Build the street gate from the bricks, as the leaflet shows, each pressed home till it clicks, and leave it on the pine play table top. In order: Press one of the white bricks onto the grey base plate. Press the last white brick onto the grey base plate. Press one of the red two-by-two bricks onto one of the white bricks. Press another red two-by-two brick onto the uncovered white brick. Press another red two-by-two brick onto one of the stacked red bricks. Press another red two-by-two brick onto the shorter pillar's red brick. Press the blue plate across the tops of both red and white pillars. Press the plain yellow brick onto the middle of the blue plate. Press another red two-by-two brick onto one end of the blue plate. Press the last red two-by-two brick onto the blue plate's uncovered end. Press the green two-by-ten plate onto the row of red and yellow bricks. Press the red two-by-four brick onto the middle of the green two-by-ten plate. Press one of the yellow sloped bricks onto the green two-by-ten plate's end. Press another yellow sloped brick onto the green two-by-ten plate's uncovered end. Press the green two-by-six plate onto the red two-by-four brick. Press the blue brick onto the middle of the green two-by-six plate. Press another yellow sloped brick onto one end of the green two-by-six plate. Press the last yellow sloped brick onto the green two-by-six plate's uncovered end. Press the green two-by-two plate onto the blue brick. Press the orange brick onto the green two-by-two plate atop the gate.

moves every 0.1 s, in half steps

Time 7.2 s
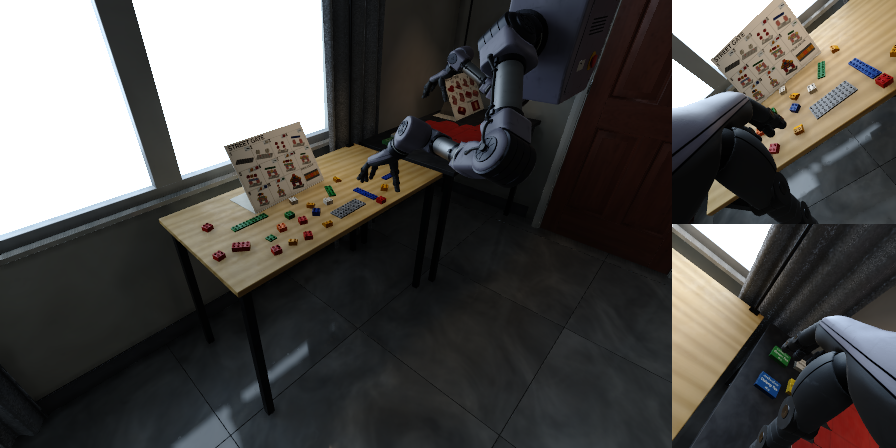C534 R620615694500600500430500571096t515488623i526605624m505606625r484606622l460602603e679597614 L536634504500600500570500428096t515512623i526395624m505394625r484394622l460398603e581574410

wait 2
Rr501490501l500498501
Rr504458494l505476507
Rr505437467l511447495
Rr504448447l512439467
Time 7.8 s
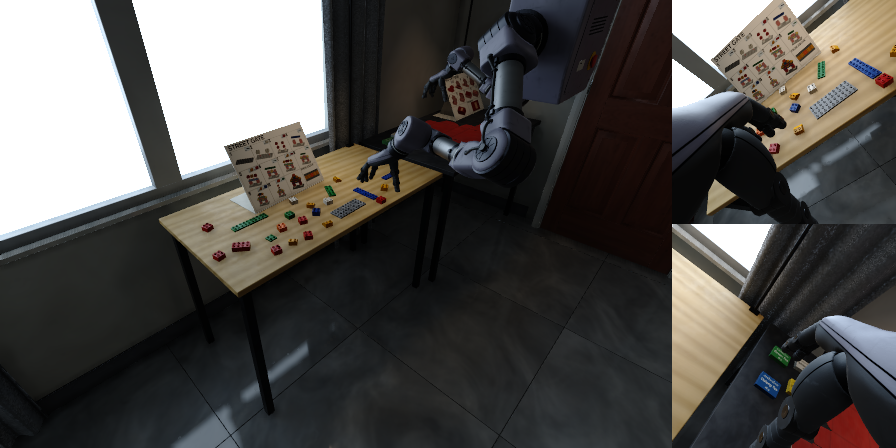C534 R620615694500600500430500571096t515488623i526605624m505606625r488564615l466576610e679597614 L536634504500600500570500428096t515512623i526395624m505394625r484394622l460398603e581574410

Rr501476456l507460453
Rr500495478l502488465
Rr500499493l499502484
Rr500500495l500501494
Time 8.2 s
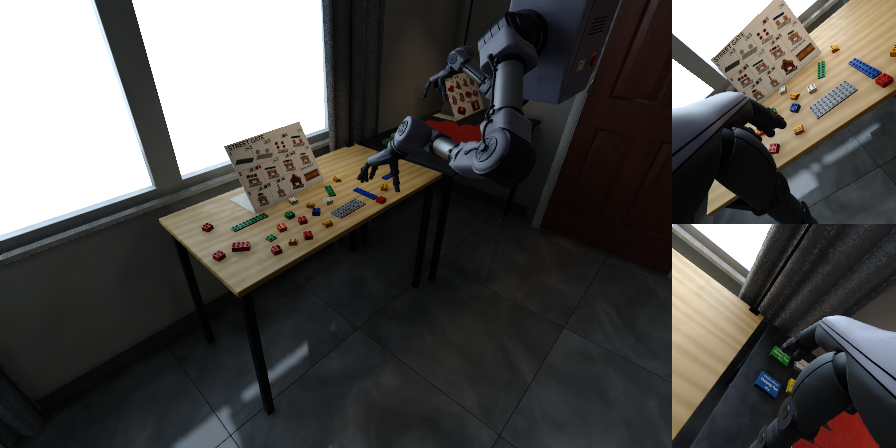C534 R620615694500600500430500571096t515488623i526605624m505606625r489539570l473537563e679597614 L536634504500600500570500428096t515512623i526395624m505394625r484394622l460398603e581574410

R499508496500504500500t500503501i500497501m500496500l500500496 L495500503
R496520491500512500500t500507501i499493501m500493500 L490498511
R492544484500526500500t500510501i499490501m500490500 L481496521
R487566474500540500500t500511501i499490500m500489500 L469494534
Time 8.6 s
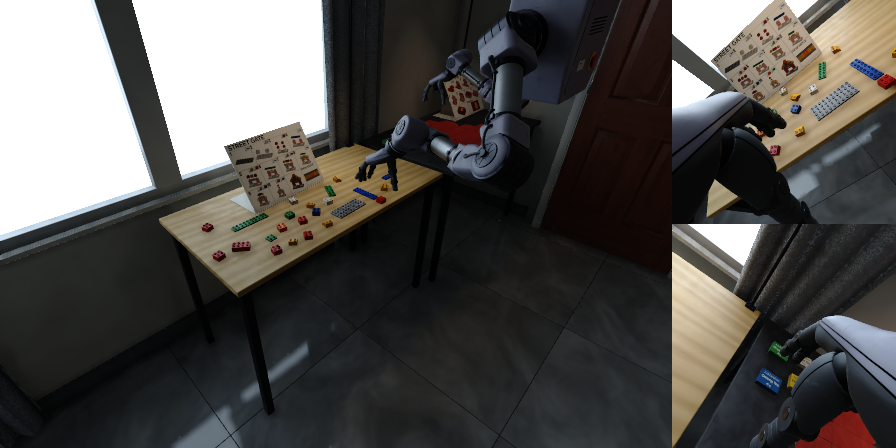C534 R619620692500600500437500578089t515494624i525598626m505600625r489540566l473537559e677600610 L534634506500600500570500428096t515512623i526395624m505394625r484394622l460398603e583580413

R483588465500550500500t500511500i499490500m500489500 L458492548
R480598462500556500500t500511500i499490500m500489500 L452488555
R481598464501558498500t500510500i499490500m500490500 L447488561
R481590466501552498500t500512500i500494500r500500499l500500499 L445488561
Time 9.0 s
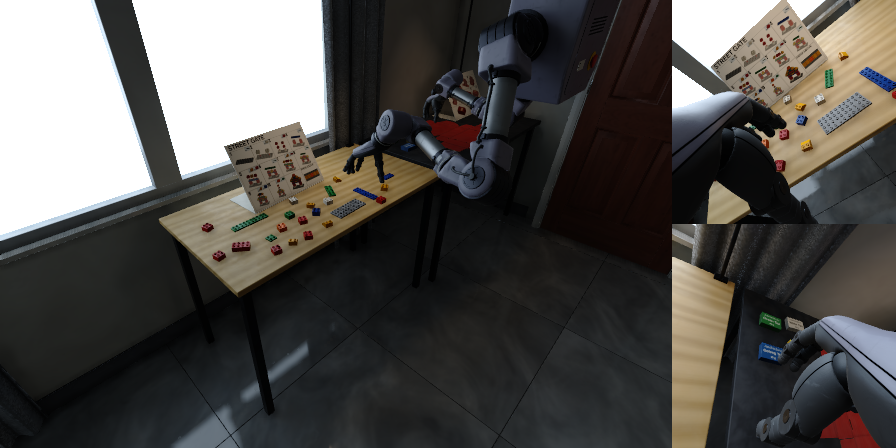C534 R616640684500600500473500596063t515508624i524585626m505586625r489540566l473537559e667608595 L523632517500600500570500428096t515512623i526395624m505394625r484394622l460398603e583599432

R484578471500544500500t500501500i500501500m500499500l500501500 L446488563
R488564478500534500500t500501500i500499500m500499500 L450488562
R492548485502524500500t500510499i499493499m500493499l500500499 L452490557
R496532491502514500500t501526495i499485498m500486497r500500497l500500497 L458492548
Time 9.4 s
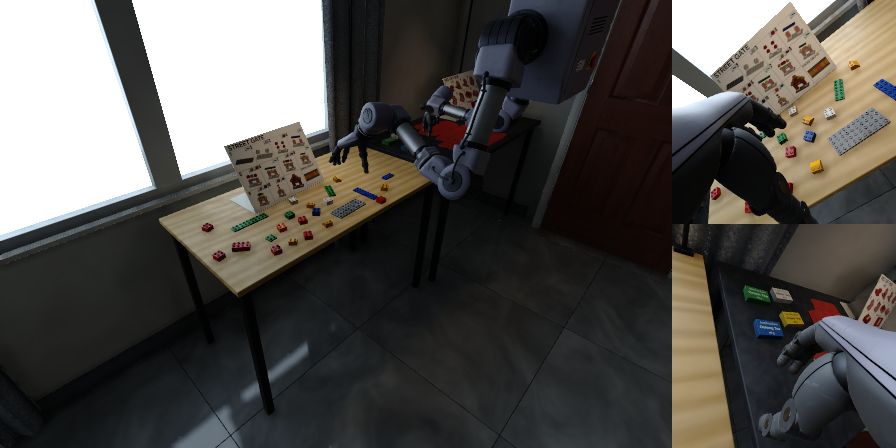C534 R613654679500600500500500600054t515513625i524582626m505582625r489540565l473538559e660610587 L512629530500600500570500428096t515512623i526395624m505394625r484394622l460398603e579610456

R499518494500506500500t500498500i500501500m500501500r500500501l500499500 L469494534
R500506498i501506501m500506501 L480494526
Ri501508501l500500502 L489496513
L495500505
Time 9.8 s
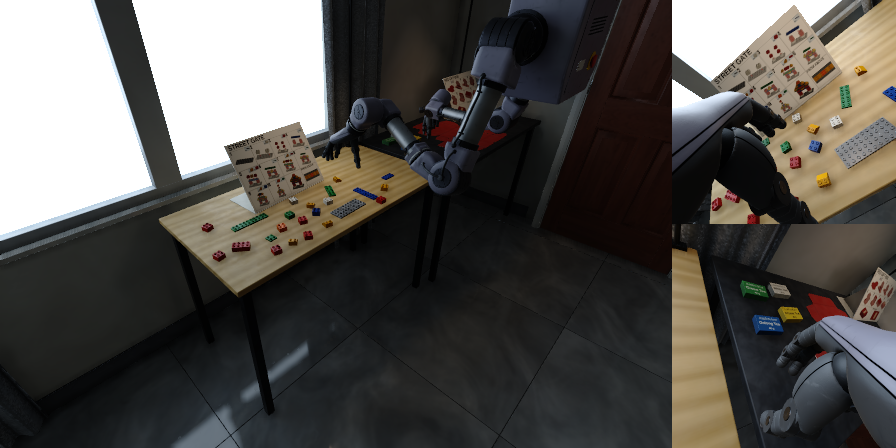C534 R613656679500600500502500600054t515513625i524582626m505582625r489540566l473537559e659610587 L507628536500600500570500428096t515512623i526395624m505394625r484394622l460398603e576612466

hold
hold
R500500500
B501502502
B504509507
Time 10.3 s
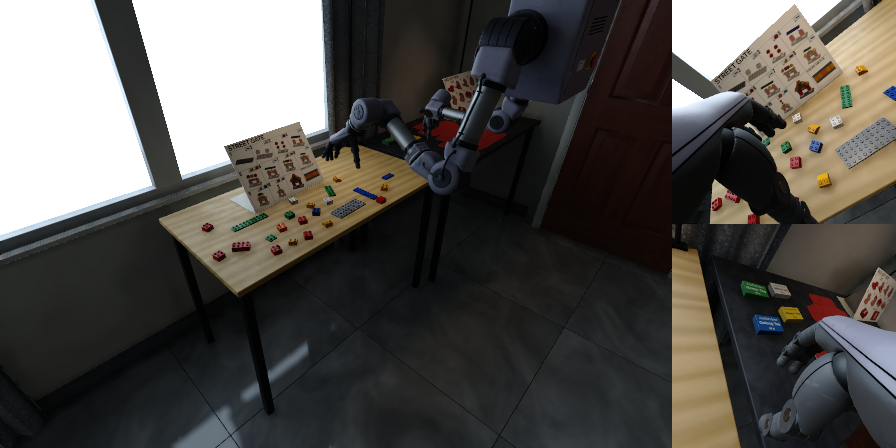C534 R612656678500600500502500600056t515511625i524582626m505582625r489540566l473538559e659610587 L506628536500600500570500429096t515512623i526395624m505394625r484394622l460398603e576612466

L498498499 B509518514
B513527522
B517535528
B520543534
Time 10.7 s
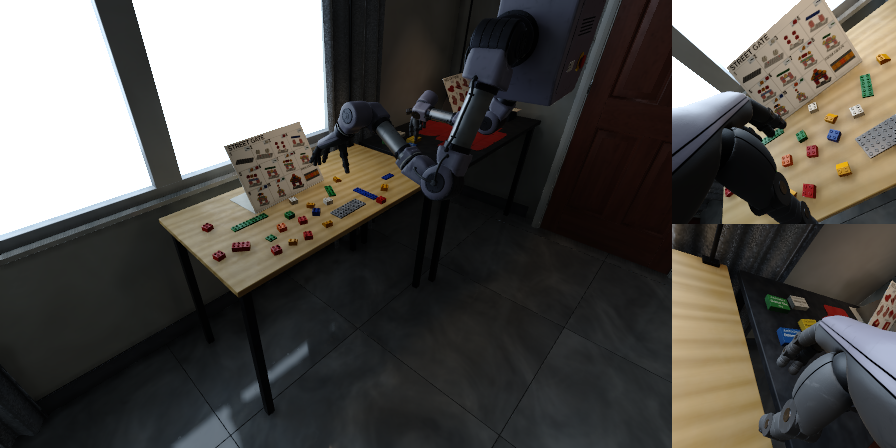C534 R592656672500600500496500600056t515511625i524582626m505583625r489540566l473538559e643610583 L494628524500600500574500433096t515512623i526395624m505394625r484394622l460398603e568612458

B523550539
B524554543
B526559547
B528561549
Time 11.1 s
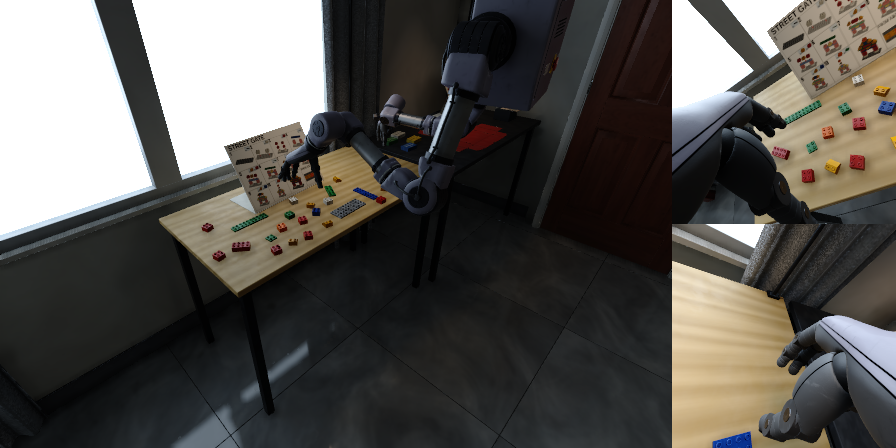C534 R548656654500600500483500599056t515511625i524582626m505583625r489540566l473538559e611610573 L471628495500600500582500443096t515512623i526395624m505394625r484394622l460398603e552612438

B528563550
B528563550
B527562549
B526558546
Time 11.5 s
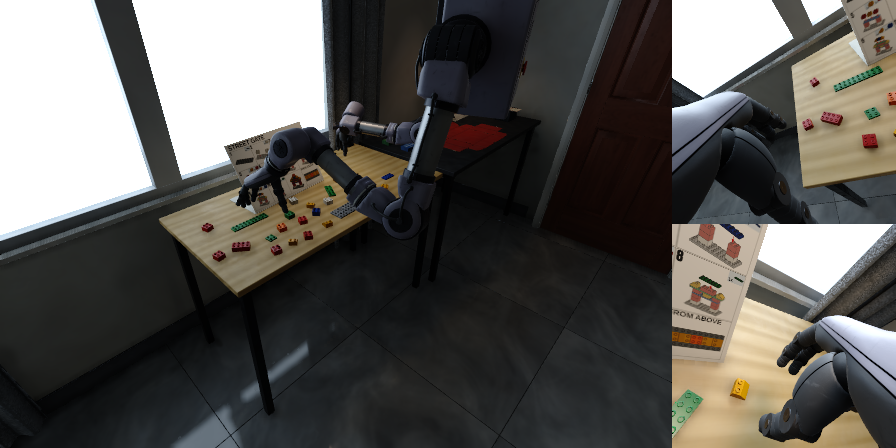C534 R500656626500600500469500595056t515511625i524582626m505583625r489540566l473538559e574610555 L447628457500600500590500456096t515512623i526395624m505394625r484394622l460398603e536612414

B525554543
B523548539
B520543535
B516535528
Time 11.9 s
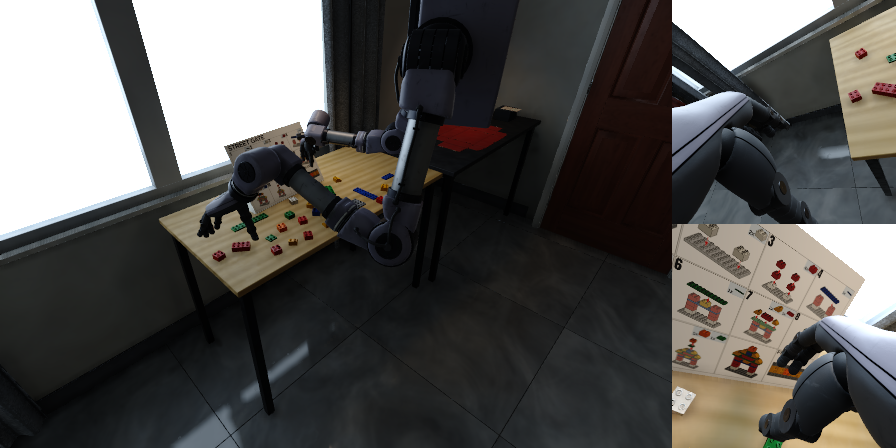C534 R465656599500600500458500591056t515511625i524582626m505583625r489540566l473538559e548610538 L433628425500600500594500467096t515512623i526395624m505394625r484394622l460398603e527612393

B513528522
B509519515
B505510508
hold
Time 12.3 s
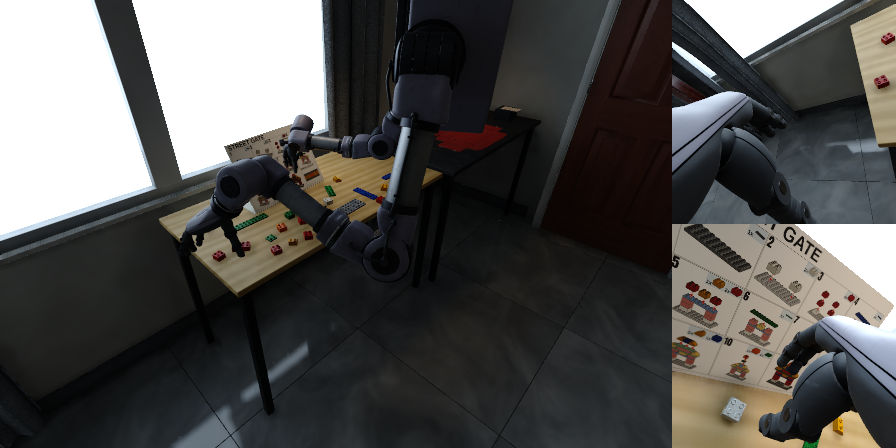C534 R452656586500600500453500588056t515511625i524582626m505583625r489540566l473538559e537610529 L429628411500600500596500472096t515512623i526395624m505394625r484394622l460398603e524612383

hold
hold
hold
hold
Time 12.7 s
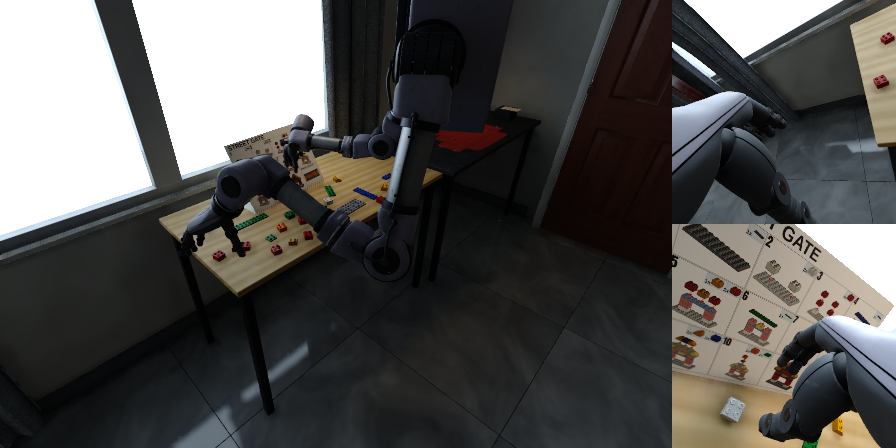C534 R452656587500600500453500588056t515511625i524582626m505583625r489540566l473538559e538610530 L429628411500600500596500472096t515512623i526395624m505394625r484394622l460398603e524612384

hold
hold
R500504500
R500510500e500510500 L500498500e495508497
R500516500e500520500 Le491516496
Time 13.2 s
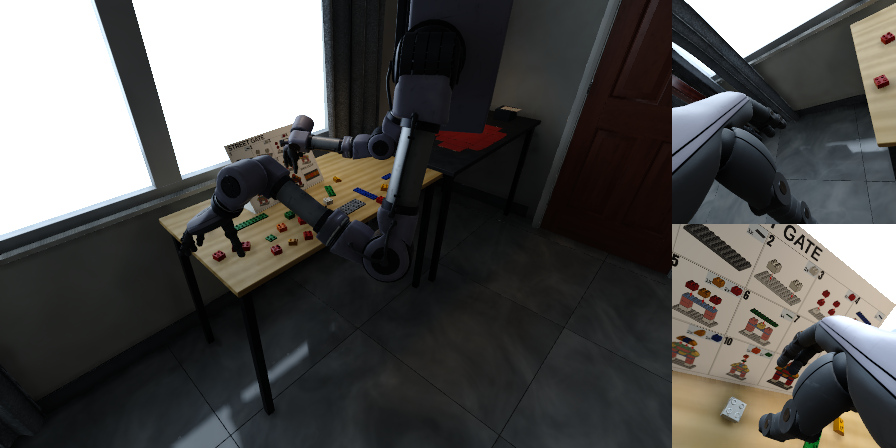C534 R452657587500600500453500588056t515511625i524582626m505583625r489540566l473538559e538610529 L429628411500600500596500472096t515512623i526395624m505394625r484394622l460398603e524612383

R500522500e500526500 Le486522493
R500528500e500530500 Le484524494
R500534500e500534500 Le482528492
R500538500e500538500 Le479530491
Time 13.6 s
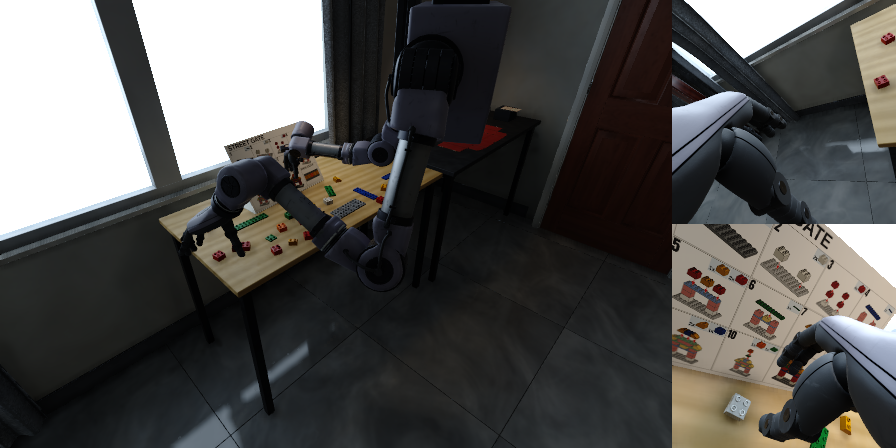C534 R452663587500600500453500588056t515511625i524582626m505583625r489540566l473538559e538617529 L429628411500600500596500472096t515512623i526395624m505394625r484394622l460398603e521618382

R500538500e500540500 Le477530491
R500540500e500542500 Le475532492
R500540500e500542500 Le475532492
R500538500e500540500 Le475528492
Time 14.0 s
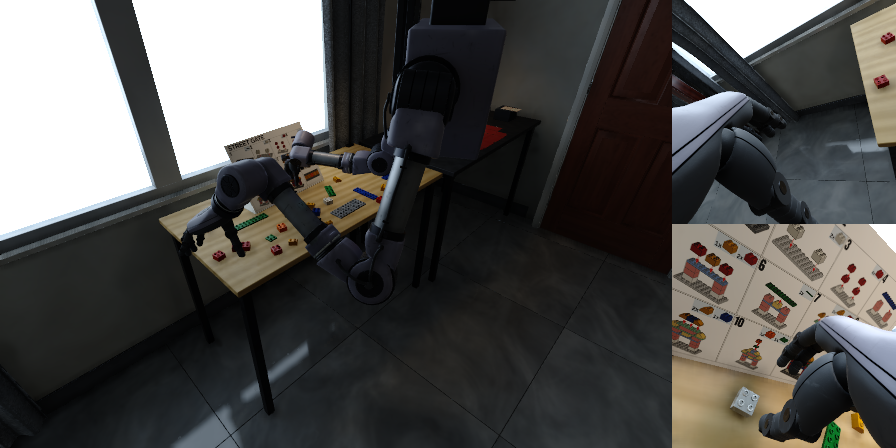C534 R452672587500600500453500588056t515511625i524582626m505583625r489540566l473538559e538626530 L429628411500600500596500472096t515512623i526395624m505394625r484394622l460398603e516624380

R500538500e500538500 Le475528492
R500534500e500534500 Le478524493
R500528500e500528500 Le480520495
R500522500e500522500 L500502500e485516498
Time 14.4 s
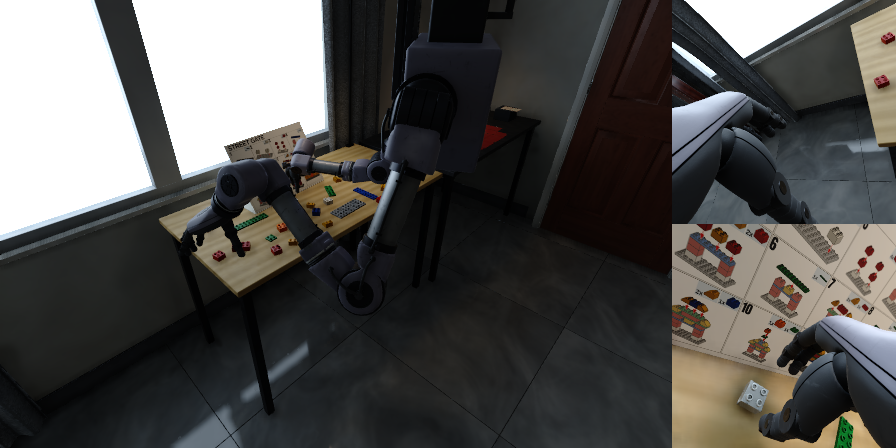C534 R452680587500600500453500588056t515511625i524582626m505583625r489540566l473538559e538633529 L429628411500600500596500472096t515512623i526395624m505394625r484394622l460398603e511630379

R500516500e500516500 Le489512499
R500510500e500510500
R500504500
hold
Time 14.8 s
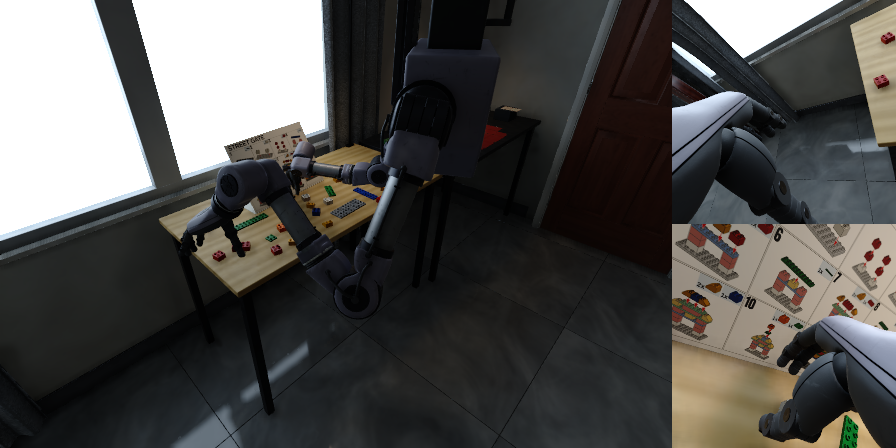C534 R452682587500600500453500588056t515511625i524582626m505583625r489540566l473538559e538636530 L429628411500600500596500472096t515512623i526395624m505394625r484394622l460398603e509631378

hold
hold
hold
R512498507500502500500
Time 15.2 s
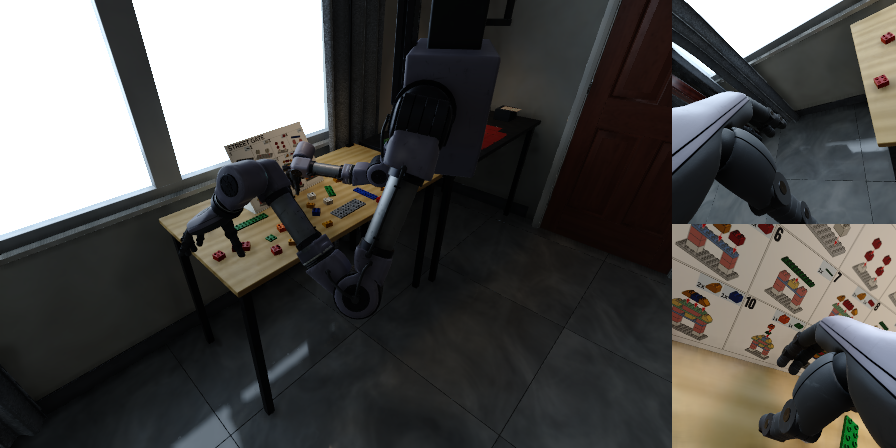C534 R452682587500600500453500588056t515511625i524582626m505583625r489540566l473538559e538635529 L429628411500600500596500472096t515512623i526395624m505394625r484394622l460398603e509631378

R529498517500504500500
R551508531500506500500
R566518539500508500500
R565524537500508500500
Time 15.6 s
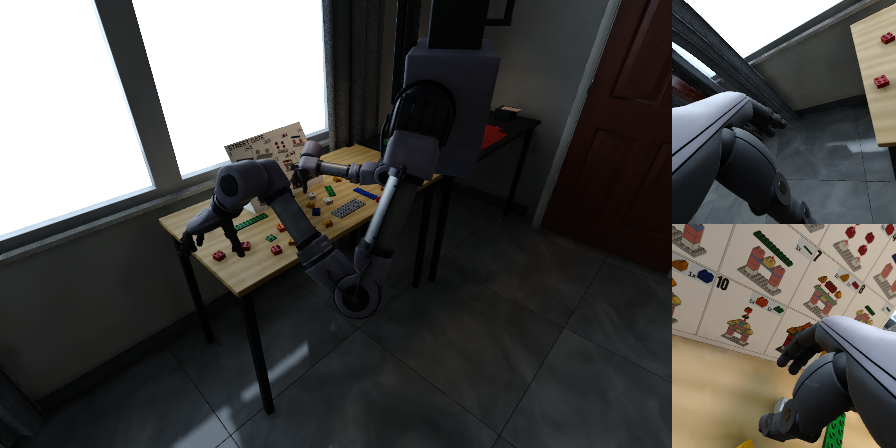C534 R462683593500600500457500590056t515511625i524582626m505583625r489540566l473538559e546638534 L429628411500600500596500472096t515512623i526395624m505394625r484394622l460398603e509631378

R553522530500506500500
R534520520
R519516512
R507510504
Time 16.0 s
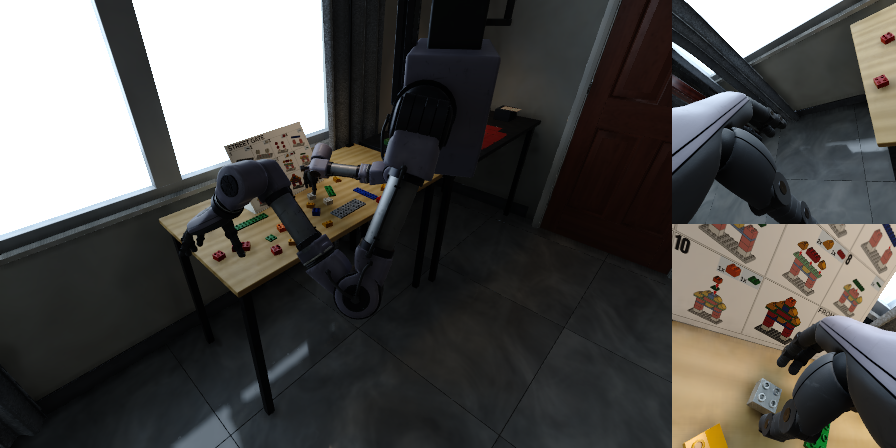C534 R470688598500600500459500591056t515511625i524582626m505583625r489540566l473538559e553638537 L429628411500600500596500472096t515512623i526395624m505394625r484394622l460398603e509631378

R502504501
hold
hold
R498506499500494500500t500505500i500497500m500497500
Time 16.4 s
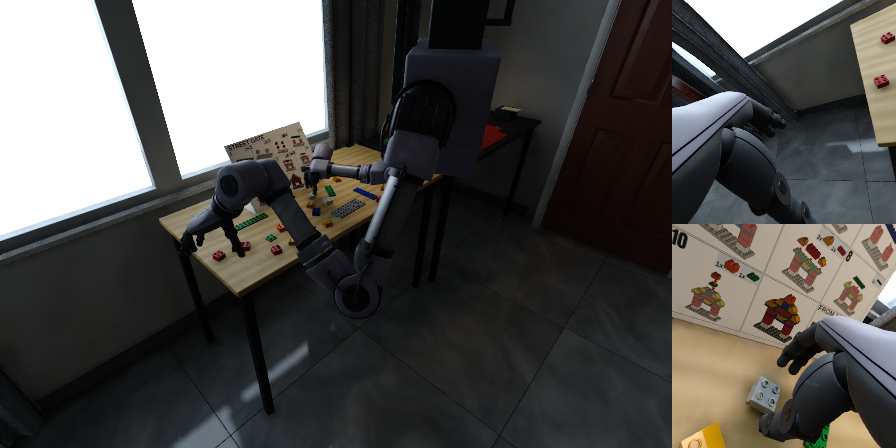C534 R471688598500600500459500591056t515511625i524582626m505582625r489540566l473538559e553639537 L429628411500600500596500472096t515512623i526395624m505394625r484394622l460398603e509631378

R496514499500490500500t500506500i500498500m500498500r500500499
R496520501500492498500t501521497i499491499m500491498r500500498l500500498
R498524500t500501500i500498500m500498500r500501500l500500501
R500524498t500508498i500494499m500494499r500501500l500500499
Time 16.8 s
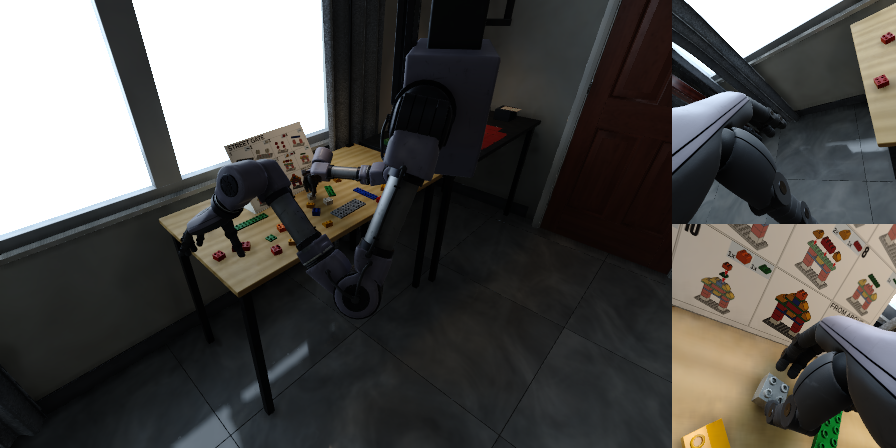C534 R470693598501600500455501589039t515523624i523576625m505577624r489540565l473538559e553638537 L429628411500600500596500472096t515512623i526395624m505394625r484394622l460398603e509631378

R500520498t499496501i500499500m500500501r500500501l500500501
R500512500t500503501i500495500m500496501
Rt500505501i499494501m500495501
Rt500509500i499491500m500491500
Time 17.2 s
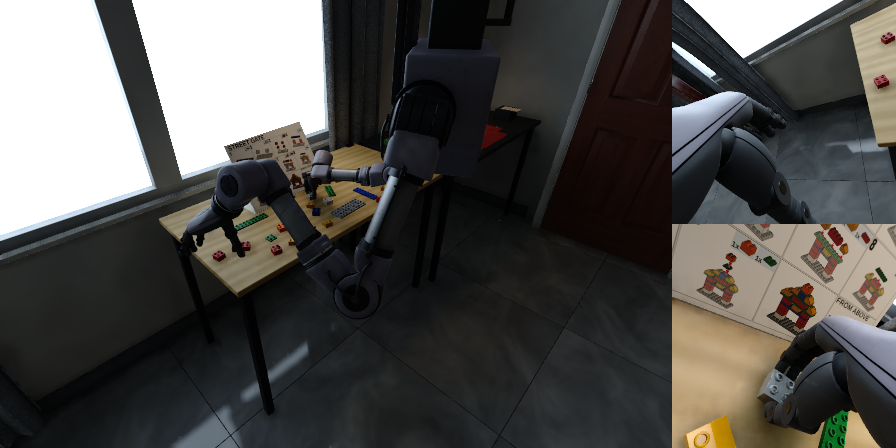C534 R470695598501600500455500589031t515525625i523571626m505572625r489540566l473538559e552638537 L429628411500600500596500472096t515512623i526395624m505394625r484394622l460398603e509631378

Rt500511500i499489500m500489500
Rt500501500i500498500m500495500
Rt502518494i499492497m500494497r500500499l500500499
Rt504535485i499484494m500487493r500500497l500500497
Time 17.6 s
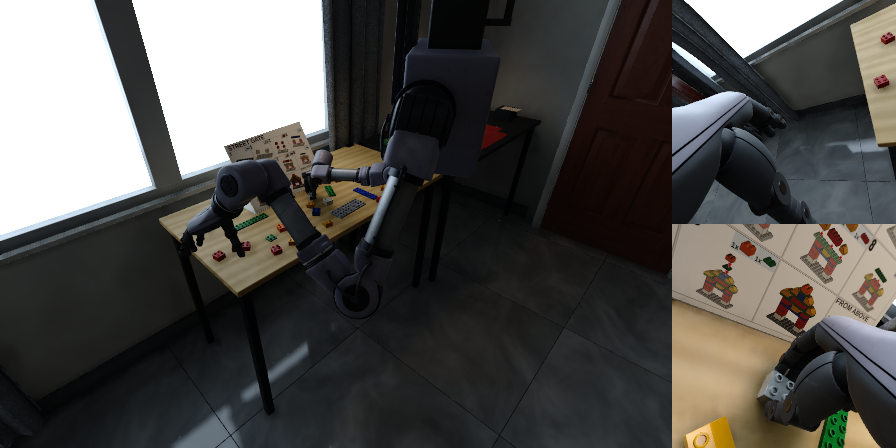C534 R470695598501600500455500589027t515527625i522568626m505569626r489540566l473538559e553638537 L429628411500600500596500472096t515512623i526395624m505394625r484394622l460398603e509631378

Rt506546476i498477491m500480490
Rt506543478r500500497
R500496500i498475491m500478490r500500497l500500498
R502482500l500500498
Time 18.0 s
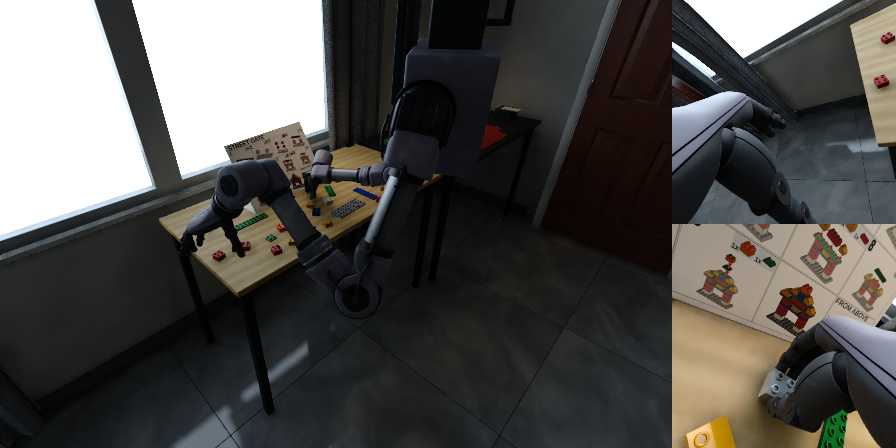C534 R470694598500600500455500589025t514529624i522569625m505569625r489540562l473538556e553638537 L429628411500600500596500472096t515512623i526395624m505394625r484394622l460398603e509631378

R507464494500498500500r500500497l500500498
R531450467500490500500r500501497l500501498
R557444438500482500500
R580458416500478500500r500501497l500501498
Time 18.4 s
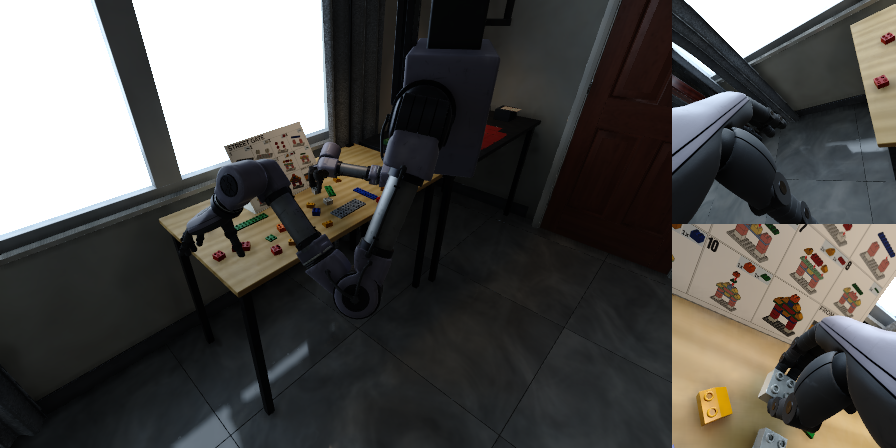C534 R478683589500600501447499585025t514529624i522569625m505569625r488541558l473539553e563640534 L429628411500600500596500472096t515512623i526395624m505394625r484394622l460398603e509631378

R590472405500474500500
R590490405498474499500
R581504414498474499500t508542478r500501499l500501499
R567520430498480500500
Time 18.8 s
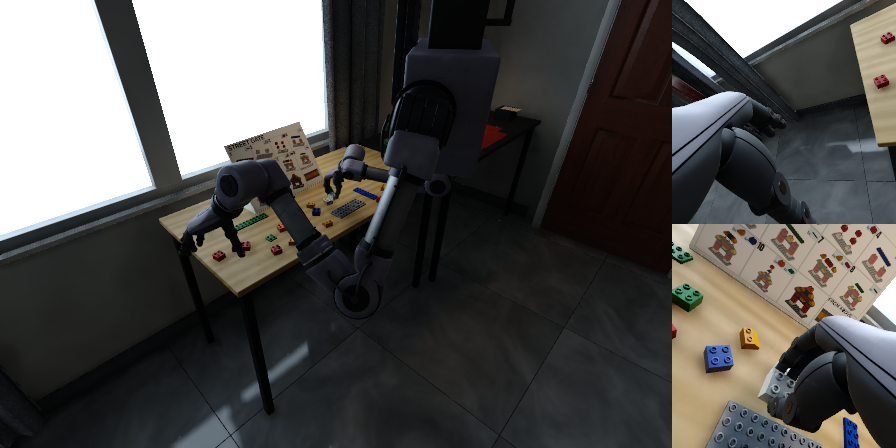C534 R497682570500600501432499574025t514529624i522569625m505569625r488542556l472539552e586641521 L429628411500600500596500472096t515512623i526395624m505394625r484394622l460398603e509631378

R551530448498486500500
R528530470500490500500
R513526486
R505516495498498499500
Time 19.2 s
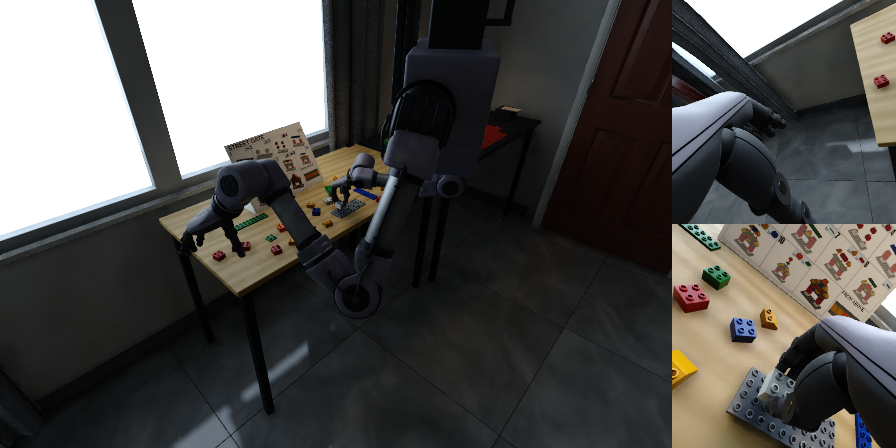C534 R502688565500600501428500570025t515529624i522569625m505569625r488542556l472540552e594639514 L429628411500600500596500472096t515512623i526395624m505394625r484394622l460398603e509631378

hold
hold
hold
R500504498500500502500
R500508498
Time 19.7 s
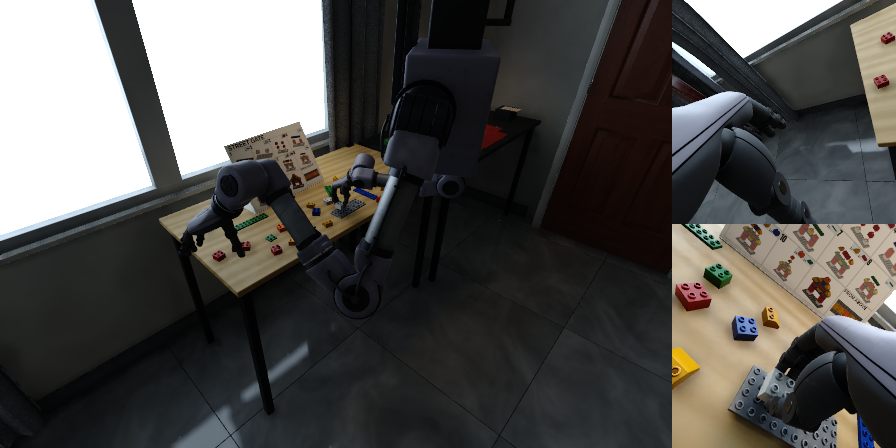C534 R502688564500600500428500569025t515529624i522569625m505569625r488542556l472540552e595639514 L429628411500600500596500472096t515512623i526395624m505394625r484394622l460398603e509631378

R501510498
R500510498502500500500
R500510500
R500508500
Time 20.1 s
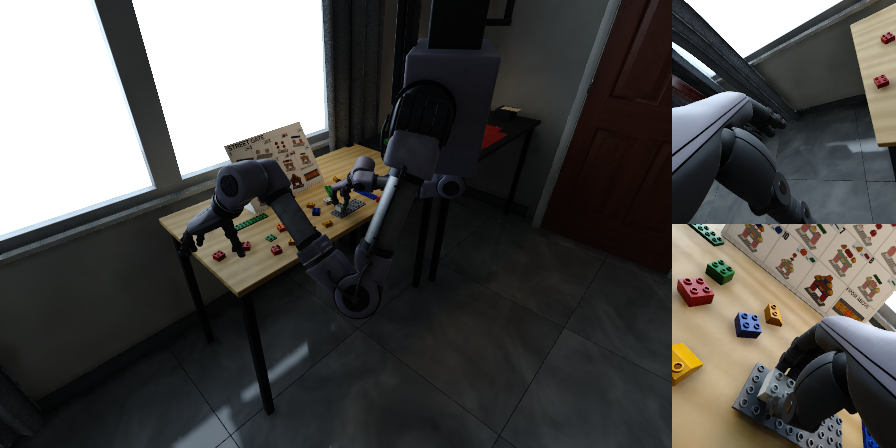C534 R503690564500600501428499569025t515529624i522569625m505569625r488542556l472540552e594639513 L429628411500600500596500472096t515512623i526395624m505394625r484394622l460398603e509631378

R500508502
R500508500
hold
R500504500
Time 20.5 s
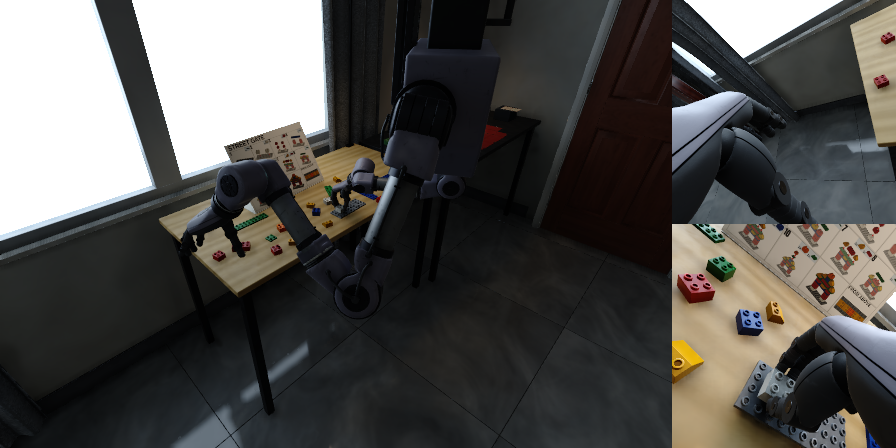C534 R503692564500600501428499569025t515529624i522569625m505569625r488542556l472540552e594639513 L429628411500600500596500472096t515512623i526395624m505394625r484394622l460398603e509631378

R500506500
R500508500
R502508500
R506512499
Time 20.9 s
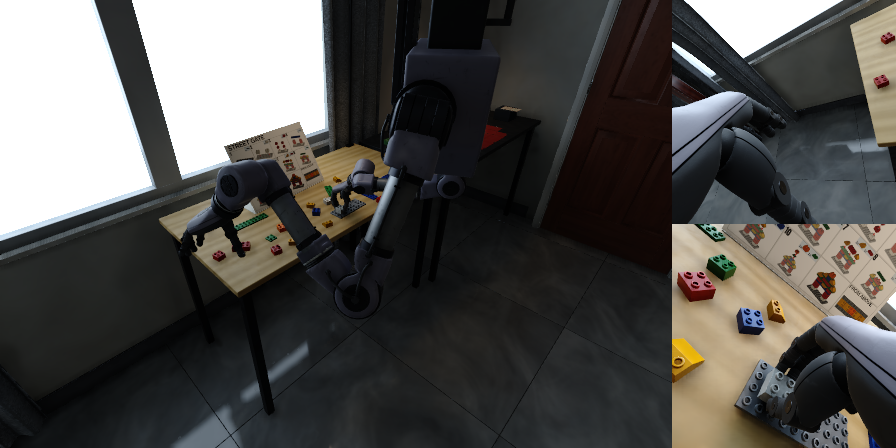C534 R503693564500600501428499569025t515529624i522569625m505569625r488542556l472540552e594639513 L429628411500600500596500472096t515512623i526395624m505394625r484394622l460398603e509631378

R505514497
R507516496
R507516496
R507516496
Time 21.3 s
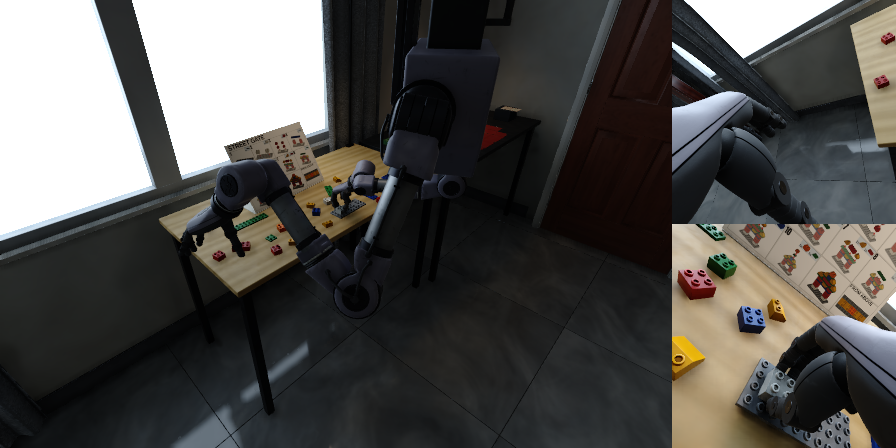C534 R503694564499600501428498569025t515529624i522569625m505569625r488542556l472540552e595639513 L429628411500600500596500472096t515512623i526395624m505394625r484394622l460398603e509631378

hold
hold
R503506497
R500498500t505533486i498481494m500483493r500501500
R500496500t501512497i499493499m500494498r500501500
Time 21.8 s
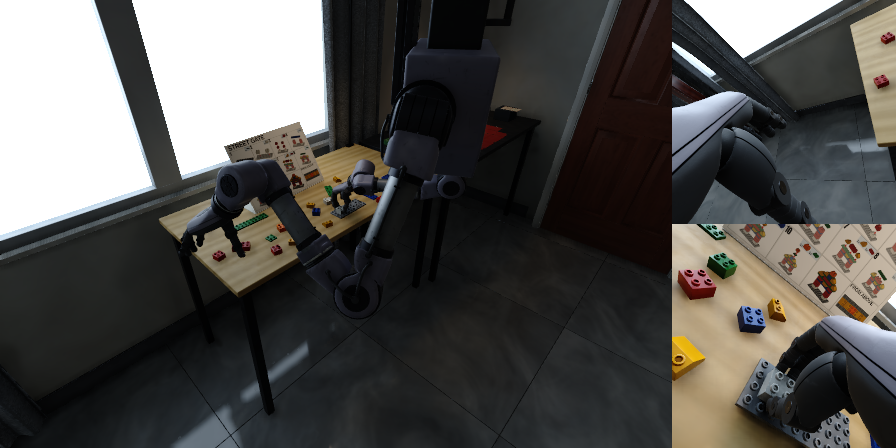C534 R503693564500600501428499569025t515529624i522569625m505569625r488543556l472540552e595639513 L429628411500600500596500472096t515512623i526395624m505394625r484394622l460398603e509632378

Rt500500499i500501500m500501500r500499500
Rt500500499r500499500
Rt500500499i500501500m500501500
Ri500501500
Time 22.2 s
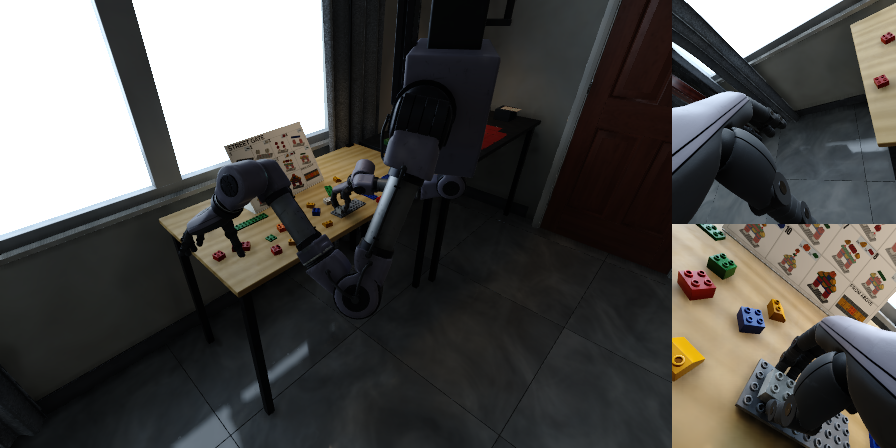C534 R503693564500600501428499569030t515526624i523571626m505571625r488542556l472540552e595639513 L429628411500600500596500472096t515512623i526395624m505394625r484394622l460398603e509631378

Rt500498501i500503500m500502500
Rt500492501i501506500m500507500r500499503l500499502
Rt500489501i501508500m500509500r500499505l500499504
Rt500492500i500504500m500506500r500498506l501498505
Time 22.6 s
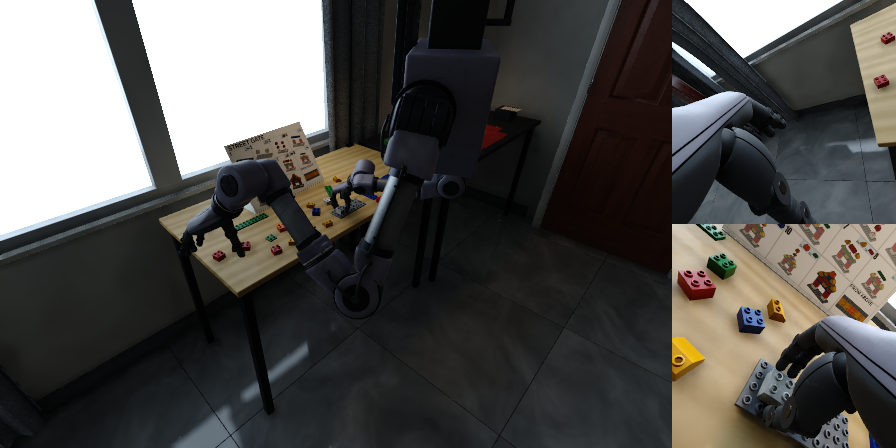C534 R503693564500600501428499569045t515518625i523578626m505578625r488541560l473539554e595639513 L429628411500600500596500472096t515512623i526395624m505394625r484394622l460398603e509631378

Rt500497500i500501500m500501500r500499506l500499505
Ri500498500m500498500r500499505l500499504
R500498500m500497500
R500486500r500500502
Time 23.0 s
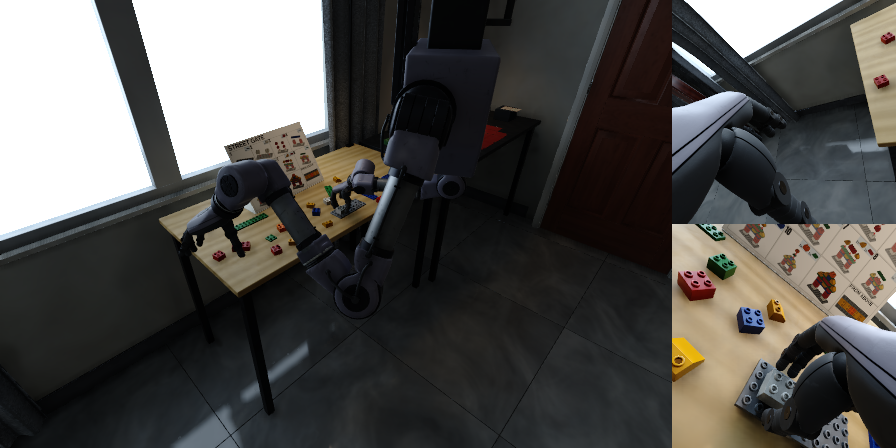C534 R503693564500600501428499569045t515517624i523577626m505577625r489540565l473537559e594639513 L429628411500600500596500472096t515512623i526395624m505394625r484394622l460398603e509631378

R497470505500502500500t500499500i500502500m500501500
R482458527500510500500t500495500i501505500m500505500
R466456552500518500500i501505500m500506500
R453472569500522500500m500504500
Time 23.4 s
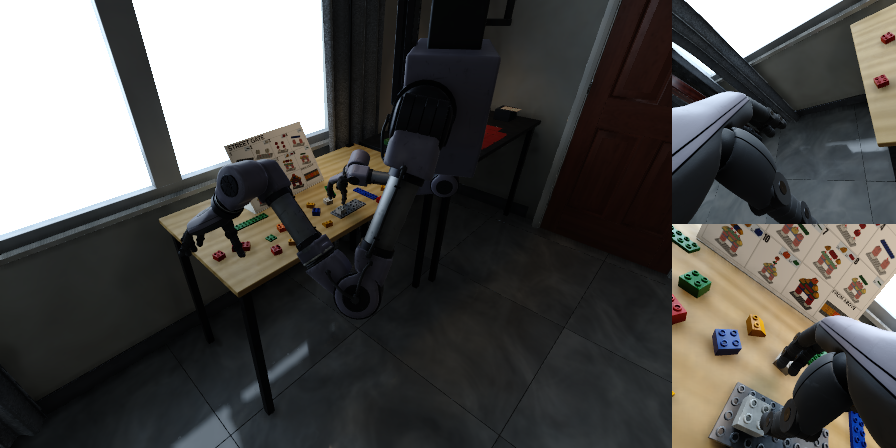C534 R498684572499600501435499576054t515513624i524581626m505582625r489540566l473537559e590640519 L429628411500600500596500472096t515512623i526395624m505394625r484394622l460398603e509631378

R451494576500526500500t500498500
R459510568500524500500
R469516551500518500500
R480518534500512500500
